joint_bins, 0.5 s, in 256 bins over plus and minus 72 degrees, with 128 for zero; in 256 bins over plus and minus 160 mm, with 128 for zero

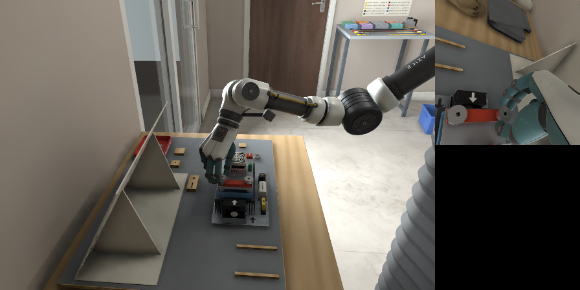R joints 36 17 73 41 -83 -46, 584 -288 954, 0 0 -100, 72 69 0, 24, tips 15 27 124, 24 66 125, 6 66 125, -10 41 63, -22 40 56. Torso joints 453. Base. Camera 728 378 1466, -17 -84 -52, -98 21 -2

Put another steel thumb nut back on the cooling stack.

125 127 133 122 131 140 8 129 134 127 127 124 127 128 125 127 128 128 128 128 128 127 128 128 128 128
